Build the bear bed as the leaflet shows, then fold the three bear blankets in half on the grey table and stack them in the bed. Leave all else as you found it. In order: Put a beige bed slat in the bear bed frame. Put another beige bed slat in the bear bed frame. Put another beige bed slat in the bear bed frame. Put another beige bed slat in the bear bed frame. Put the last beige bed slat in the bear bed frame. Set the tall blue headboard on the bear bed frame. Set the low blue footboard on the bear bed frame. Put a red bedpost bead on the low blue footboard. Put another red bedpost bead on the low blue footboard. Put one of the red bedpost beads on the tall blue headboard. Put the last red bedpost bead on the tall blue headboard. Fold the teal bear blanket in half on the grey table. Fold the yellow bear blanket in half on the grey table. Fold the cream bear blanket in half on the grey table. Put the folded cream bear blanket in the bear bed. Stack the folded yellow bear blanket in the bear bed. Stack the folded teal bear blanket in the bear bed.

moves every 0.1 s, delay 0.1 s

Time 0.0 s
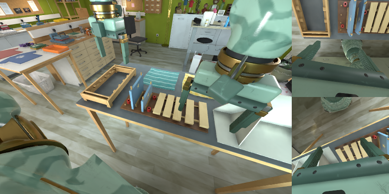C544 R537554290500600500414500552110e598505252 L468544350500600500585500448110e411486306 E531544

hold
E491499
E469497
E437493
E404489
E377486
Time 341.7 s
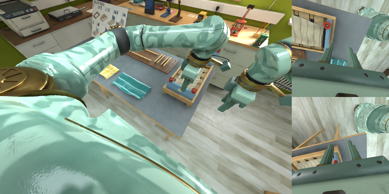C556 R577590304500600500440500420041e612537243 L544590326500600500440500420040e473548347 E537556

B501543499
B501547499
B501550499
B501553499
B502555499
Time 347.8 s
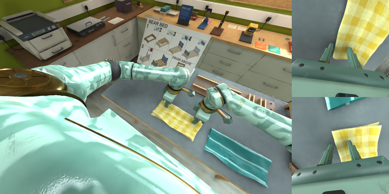C556 R566632306499600498442498419041e605562247 L533632328498600498442498419040e462576338 E537556

R500500499
hold
hold
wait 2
R500500500 L499500499
R500502500 L499501499
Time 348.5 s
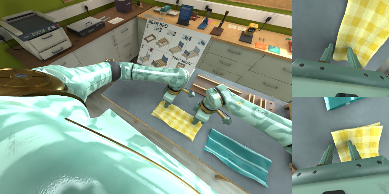C556 R566633306499600498441498419041e605563247 L533633328498600498442498418040e462576338 E537556

R499503500 L500503500
R500503500 L500503500
R500502499 L500503500
R500502499 L500503499
R499503499 L500502499
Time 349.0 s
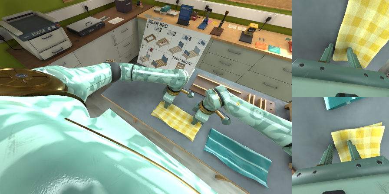C556 R566634306499600498441498419041e604563247 L533635328498600498442498418040e461577337 E537556

R499503500 L499502499
L499503499
hold
hold
R500503499
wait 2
R499503499500500500497 L499503499500500500497
L499503498
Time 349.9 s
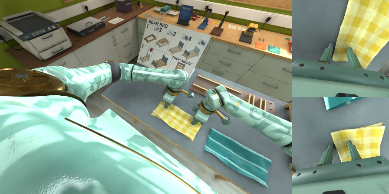C556 R566635306499600498441498419040e604564247 L533635328499600498442498419040e462577337 E537556

R499503498500500499497 L499503498500500500497
L498502498
R499502498500500500497 L499503499500500500497
L498503498
R499503498501500500497 L498503498500500500497
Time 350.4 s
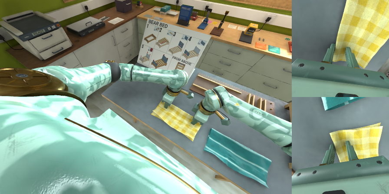C556 R566634305499600498441498419031e604564247 L533635328499600498442497419031e461577337 E537556

hold
R499503498500500500497 L499502498501500500497
R498503498 L498503498
R499503498500500500497 L498503499500500500497
L498503498
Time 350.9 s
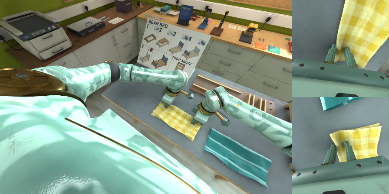C556 R565634305499600498441498419022e605564246 L532635327499600498442498419022e461577337 E537556

R499503498500500499497 L499503498500500500497
R498503497 L498503498
R498503497500500500497 L498503498500500501497
hold
R498503497499500500497 L497503497
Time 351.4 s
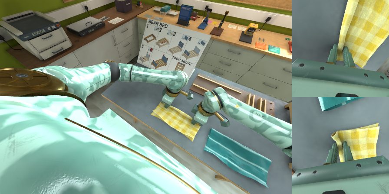C556 R565634304499600499441499419017e605564246 L532635326499600499442498419017e460577337 E537556

hold
R498503496 L497503497500500500497
L497503496499500500496
R497503496 L496503496
R497503495
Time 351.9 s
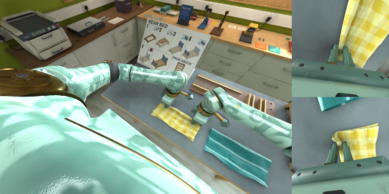C556 R565634304499600499441499419015e605564246 L532635326499600498442498419014e460577337 E537556

L497503497500500501497
R498503495499500500497 L497503497
R497503495499500500496 L497503497
L497503497500500501497
R499503497499499501497 L497503497
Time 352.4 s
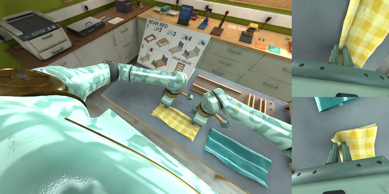C556 R564634303499600499441499419012e605564246 L531635325499600499442498419011e460577337 E537556

hold
R499503497500500500500
hold
hold
R499503498499500500497 L497503498499500501497
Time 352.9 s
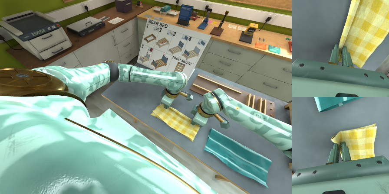C556 R564634303499600499442499419010e605564245 L531635325499600499442499419011e460577337 E537556

R499503497
L497503498500500501497
R499503497
L497503497
hold
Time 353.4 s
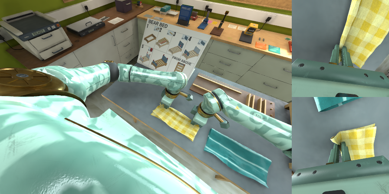C556 R564634303499600499442499419009e605564245 L531635325499600499442499419009e460577337 E537556

R499503497
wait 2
R498501495 L496501497
R497498494 L495498496499500500500
R496491492499500499497 L494491494
R495485491500500499500 L494485492500500500500
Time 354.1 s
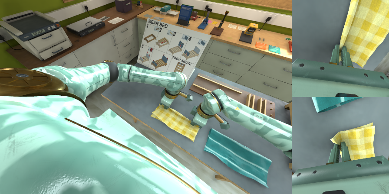C556 R563633301499600499441498419008e606563245 L530634323499600498442498419008e458576338 E537556

R494483491 L494483491501499500497
R494483491 L495483491
R495487493 L496487494500500500500
R497492496 L497492496500500500497
hold
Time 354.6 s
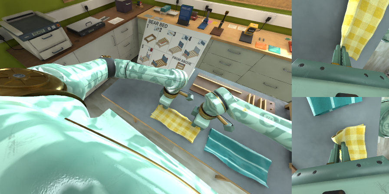C556 R560626297500600499441499419007e608560244 L527626320500600499442499418002e457573340 E537556

hold
L500500500500500500505
hold
hold
hold
R499496498 L499496498
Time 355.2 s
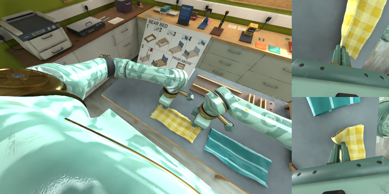C556 R560625297500600499441499419007e608560244 L527626319500600499442499418002e457572340 E537556

R497492496 L497492496
R495486492 L495486492
R493481489 L494481489
R492479488501500499500 L493479488500501500500
R491479489 L493478488
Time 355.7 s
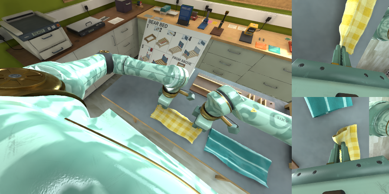C556 R557617293500600500442500419007e610556243 L524618315500600500442500419002e457567343 E537556

R491478488 L493478488
R492479489 L493479489
R494485492 L494485491
R497490494 L497491494e502496501
L499495497500500500500e502500500
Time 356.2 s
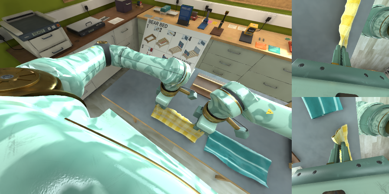C556 R554609288501600500442501419007e611552244 L521609310500600500442500419002e457561345 E537556

R499499499
hold
hold
hold
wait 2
R501495500 L501496500
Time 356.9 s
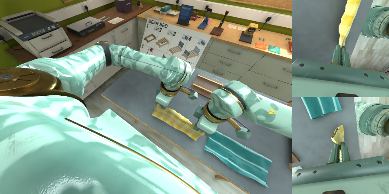C556 R554608287500600500442500419007e611551244 L521608310500600500442500419002e458561345 E537556

R502490500 L502490500
R504481500 L504481500
R506473499 L507473500
R508466499 L509466500
R508463500 L510462500500501500500
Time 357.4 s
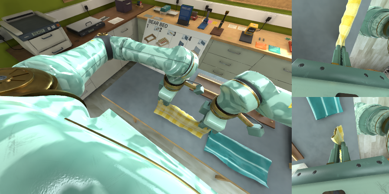C556 R556599287500600500442500419007e612546243 L523599310500600500442500419002e461555347 E537556

R509461500 L510460500e513470503
R509460500500501500500 L509459500e512470501
R509460500 L510460500
R509461499 L510461500
R508466499 L508465500
